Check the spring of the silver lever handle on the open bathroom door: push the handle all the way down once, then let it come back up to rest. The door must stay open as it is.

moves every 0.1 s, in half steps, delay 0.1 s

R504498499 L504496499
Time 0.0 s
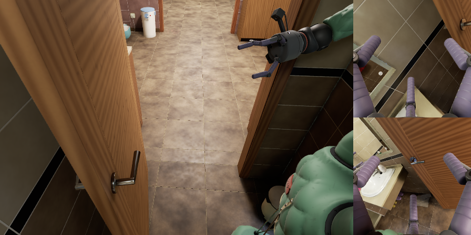C542 R552567387407507463463497593102e667507376 L489571245423507564564520574102e583505247

R497502496502500500500
R486508488504500497500
R464522473507502493500
R440536456511502489500
R421550440514502484500
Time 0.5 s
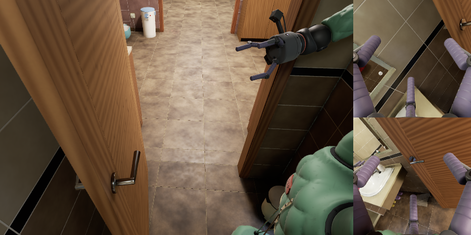C542 R550568385407509463463496593102e666507377 L489571245423507564564520574102e583505247

R410556433518502481500
R406560428520502481500
R404562428520502481500
R403564426520504481500
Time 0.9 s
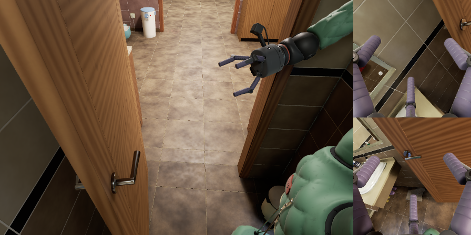C542 R536577375408521466463491593102e658509383 L489571245423507564564520574102e583505247

R404564428520504481500
R404564428520504481500
R404564428520502481500
R404564430520502481500
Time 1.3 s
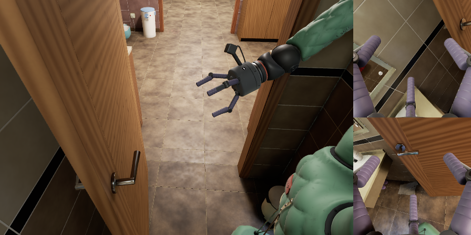C542 R519588363411534471464485592102e642513384 L489571245423507564564520574102e583505247

R404564432520502481500
R415558439518502483500
R431546451514502486500
R444536461511502489500
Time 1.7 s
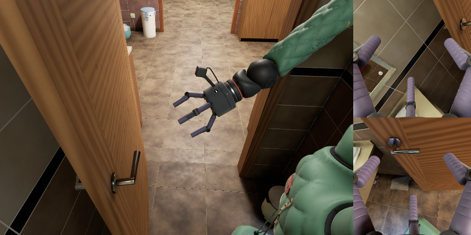C542 R502599352415547476463479590102e625520379 L489571245423507564564520574102e583505247

R451530468509502491500
R454530472509502491500
R456530474509500493500
R456528476509500493500
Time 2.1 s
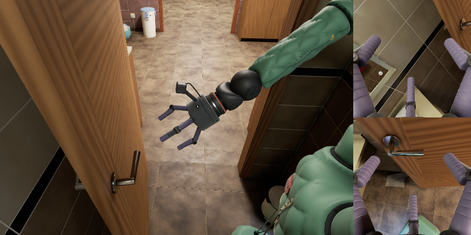C542 R493605346418554480462476589102e617529373 L489571245423507564564520574102e583505247

R459528477509502493500
R464524485507502493500e468554474
R475520491505502495500e470530484
R485510496e479512493
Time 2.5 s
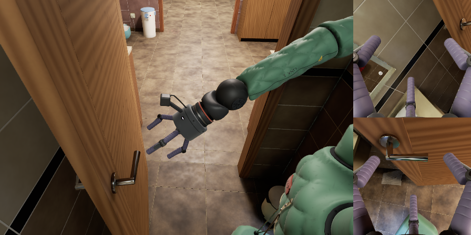C542 R485611342421559483461473588102e614542367 L489571245423507564564520574102e583505247

Re487508496
hold
hold
hold
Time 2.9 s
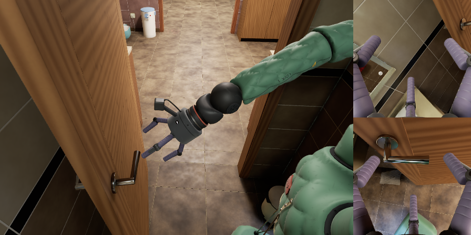C542 R483612341421560484461472588102e611544367 L489571245423507564564520574102e583505247

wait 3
R504494501
hold
R504494501
hold
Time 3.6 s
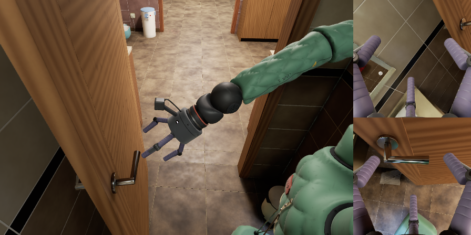C542 R483612341421559484461472588102e611544367 L489571245423507564564520574102e583505247

hold
R481518496500500500469e469504498
R459540493500498500465e437508498
R440560488498498500500e415520495
R432564487498498500461e408526494 L500498502
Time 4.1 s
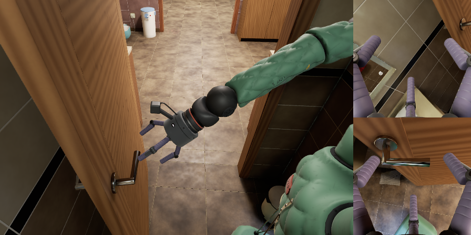C542 R479616341421560484461472588102e607544366 L489571245423507564564520574102e583505247

R444550487498498500500e424530492
R460534491496498501460e441518498
R479520495488500500460
R492514497480500499460e445466524
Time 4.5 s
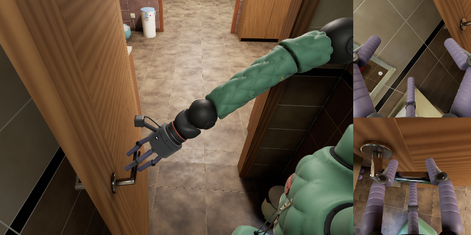C542 R470625338422560481459474588042e595547366 L489571245423507564564520574102e583505247

R500512498480500499467e455466524
hold
hold
hold
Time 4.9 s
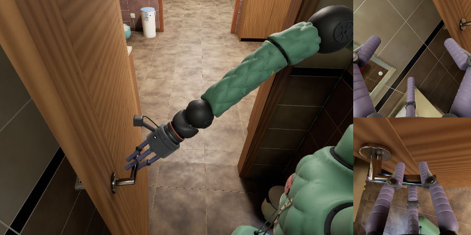C542 R469626339422558476459483590027e588542369 L489571245423507564564520574102e583505247

hold
hold
R502504498492500499500
R503508496484500498500
R503514494471500496500
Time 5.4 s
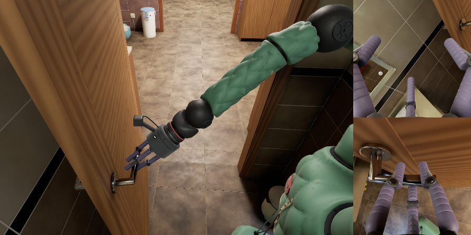C542 R469626338422558475459484590027e587542370 L489571245423507564564520574102e583505247

R503518492463502495500
R504520487457502496500
R504520485455502494500
R504520483453502494500
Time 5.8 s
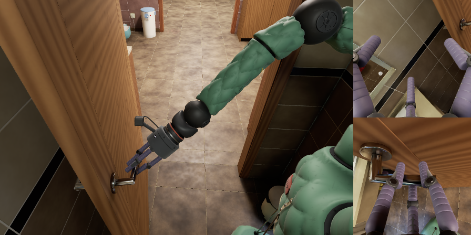C542 R469629338424553463459503591027e581539374 L489571245423507564564520574102e583505247

R506520481453502494500
R505518479453502494500
R505516479453502494500
R505514479455502494500
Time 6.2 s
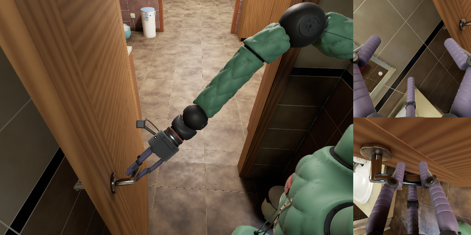C542 R469633336425545451459527587027e576543379 L489571245423507564564520574102e583505247

R505512479459500493500
R506508481469500494500
R506504483477500495500
hold
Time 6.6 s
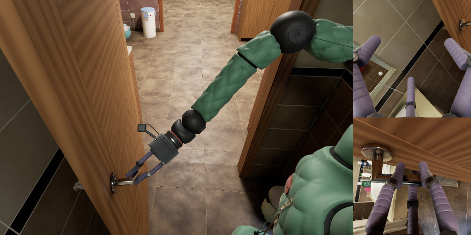C542 R469634334425536444459542581028e573548381 L489571245423507564564520574102e583505247

R508506485485500494500
hold
hold
hold
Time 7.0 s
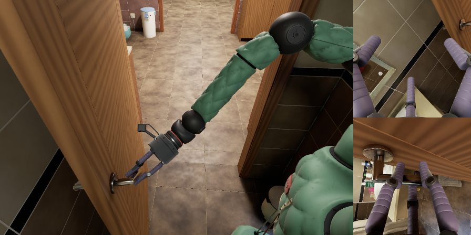C542 R469634334425535443460545580028e573549381 L489571245423507564564520574102e583505247

R508504487497500496500
R507502491506500497500
R507496495518500498500
R506492501530500500500
R507488505539500503500
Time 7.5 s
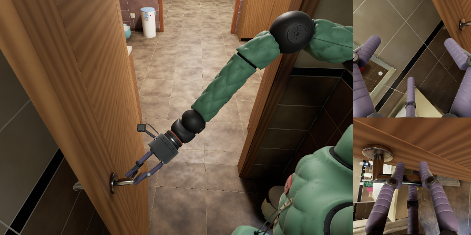C542 R469634334426537444460542581028e573547381 L489571245423507564564520574102e583505247

R507486505541502503500
R507486505543502502500
R505484505543502504500
R505484505543502504500
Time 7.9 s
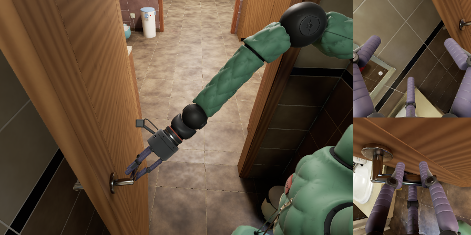C542 R469631336425547454459520589028e577542378 L489571245423507564564520574102e583505247

R505482505543502504500
R505480505543502502500
R505480505541502503540
R504482503537500503540
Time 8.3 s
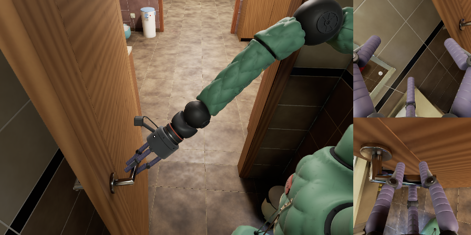C542 R468628338423555468459496591028e582539373 L489571245423507564564520574102e583505247

R506484503531500502540
R508488501525500503540
R508492501516500502540
R508494501512500500540
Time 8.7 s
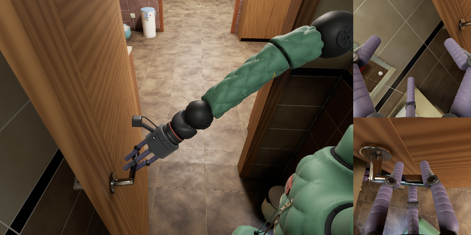C542 R468625338422559479460477589039e590545367 L489571245423507564564520574102e583505247

R506486501508500501540
R510484503504500501535
R517482504
R531472508
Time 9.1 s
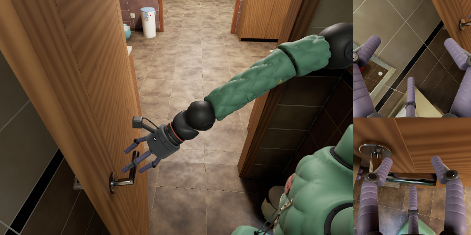C542 R469625338422560483460472587075e594550365 L489571245423507564564520574102e583505247

R552462511500500500500e540460513
R573446515
R591436518
R599432519
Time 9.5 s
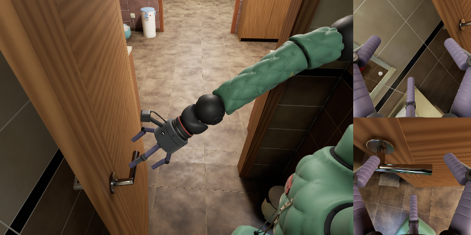C542 R476619340421559483460472587102e601544367 L489571245423507564564520574102e583505247

R604432520
R593444516
R572458513
R547474508
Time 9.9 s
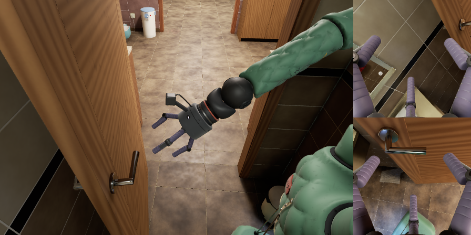C542 R492609343421559483460472587102e617535370 L489571245423507564564520574102e583505247

R527486504
hold
hold
hold
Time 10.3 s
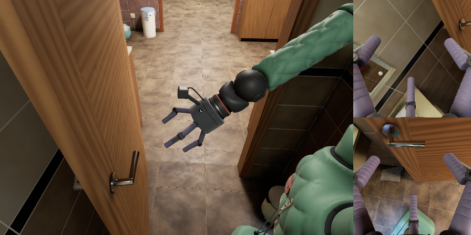C542 R497606344421559483460472587102e622531371 L489571245423507564564520574102e583505247

hold
hold
hold
hold
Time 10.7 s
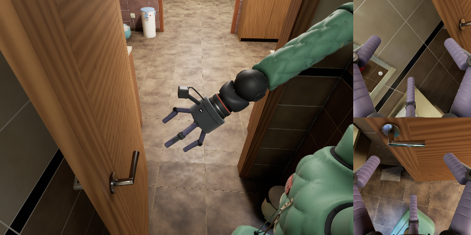C542 R497606344421559483460472587102e622531371 L489571245423507564564520574102e583505247

hold
hold
hold
hold
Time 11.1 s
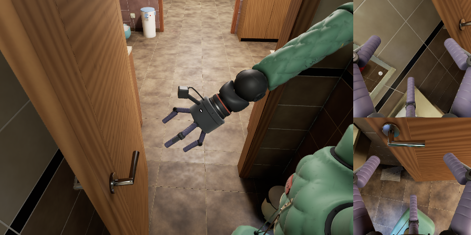C542 R497606344421559483460472587102e622531371 L489571245423507564564520574102e583505247

done
